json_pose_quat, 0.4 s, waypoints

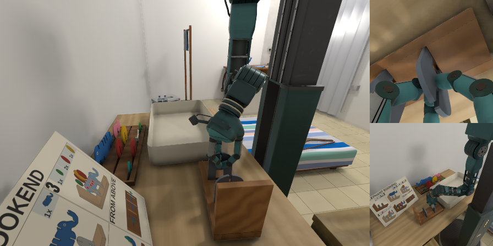R 161 280 88, 2 2 -100, -79 -61 -3, 0, tips 0 -6 151, 11 7 150, -5 3 151. Base. Camera 230 681 404, 8 -90 -42, -100 -7 -2
{"arm": {"position": [0.161, 0.280, 0.088], "rotation": [0.014, -0.899, 0.439, -0.007], "gripper": 0.000, "thumb": [0.000, -0.006, 0.151], "index": [0.011, 0.007, 0.150], "middle": [-0.005, 0.003, 0.151]}, "base": [0.000, 0.000, 0.000]}

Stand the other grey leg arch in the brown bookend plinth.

{"arm": {"position": [0.159, 0.277, 0.075], "rotation": [0.011, -0.898, 0.439, -0.007], "gripper": 0.019, "thumb": [0.000, 0.015, 0.138], "index": [-0.014, -0.008, 0.132], "middle": [0.020, -0.011, 0.129]}}
